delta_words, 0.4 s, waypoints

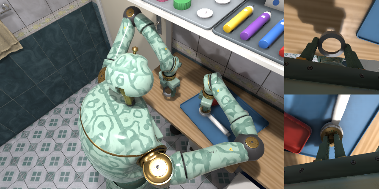R 231 875 513, 0 100 0, -47 0 -88, 13. L 49 847 615, -1 100 1, 58 1 -81, 61. Base. Camera 931, -9 81 58, 99 11 0

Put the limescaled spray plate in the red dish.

R right 24 up 27 away 33 close 13 L close 11 B500500500
